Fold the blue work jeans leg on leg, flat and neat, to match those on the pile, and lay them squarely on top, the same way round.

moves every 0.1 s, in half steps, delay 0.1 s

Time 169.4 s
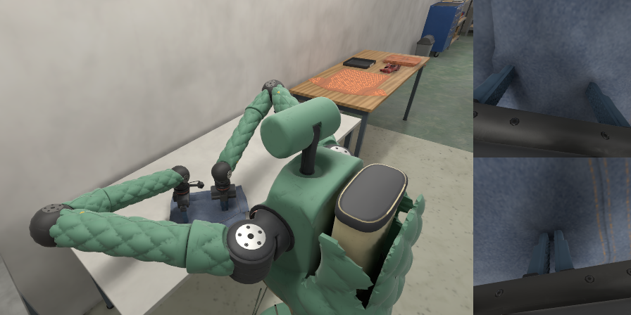C534 R474734492500600500600500506008e540627585 L430734488501600499507499400103e368640385

R516504465498534500500 L517502519500534500500
R514504465498534500500 L517502519500534500500
R512504467498532498500 L519502519502534500500
R510502467500530498500 L521502519502532500500
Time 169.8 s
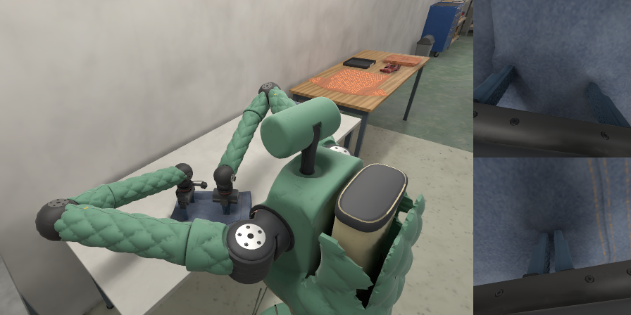C534 R477734485499600500598501482008e536629584 L433734492500600499483499401103e368640391

R510502469500530500500 L521504519502532500500
R508504468498530500500 L523504518500532500500
R506504470498530500500 L523502516500530500500
R506502472500528500500 L523504516502528500500
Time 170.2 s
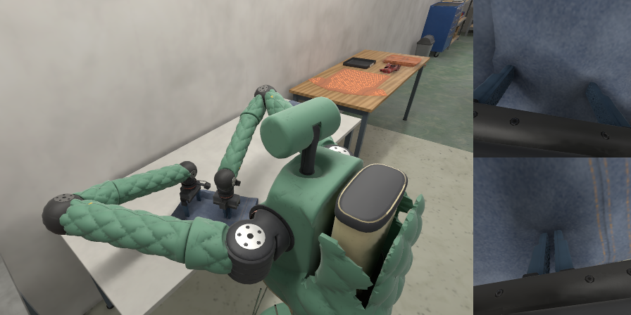C534 R478734479500600500592500461008e531632583 L437734496500600499461499408103e369641397

R504504474500526500500 L523504514502526500500
R504504474498524500500 L523504512500526500500
R504502478498522500500 L521504510500522498500
R504504478498522500500 L521504510500522498500
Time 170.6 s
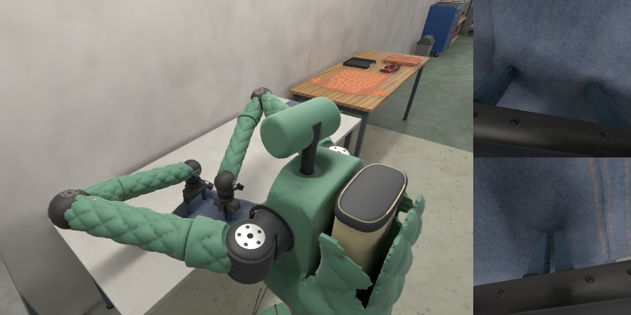C534 R478734474500600500583500444008e526634581 L441734499499600499445499417103e371641402

R501504480500518500500 L520502507502520500500
R501502484500516500500 L520502507502518500500
R503502488498510500500 L514504505
R502504494498504500500 L508504503500504498500
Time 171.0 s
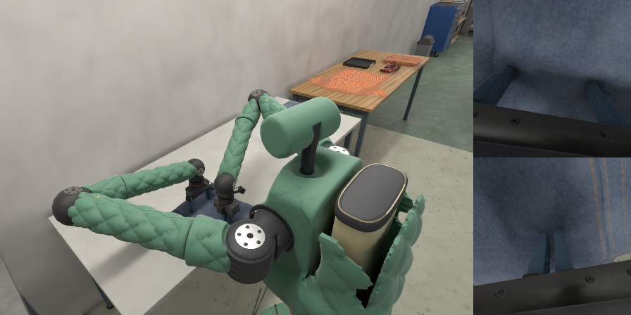C534 R478734471500600501575500434008e522636580 L444734500499600500434499424103e372641405

hold
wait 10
R504500496 L504502500
R504494496e502498502 L504496500e502500502
R502486496e502488502 L502484500e500490504
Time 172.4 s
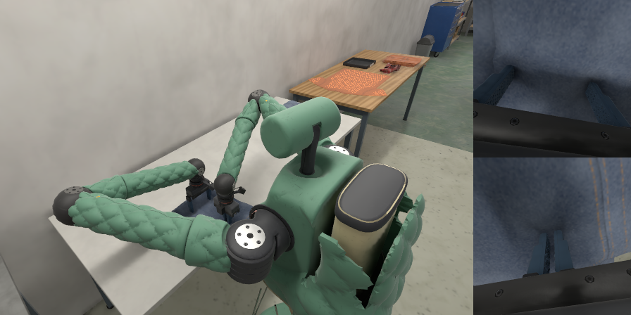C534 R478734471500600500575500433008e522636580 L445734500500600499434499425103e372641406

R502474496e502478502 L502472500e500480504
R502464498e504470502 L504464498e500472504
R502452498e506460502 L504452498e500462504
R502444498e506452502 L502444498e500456502
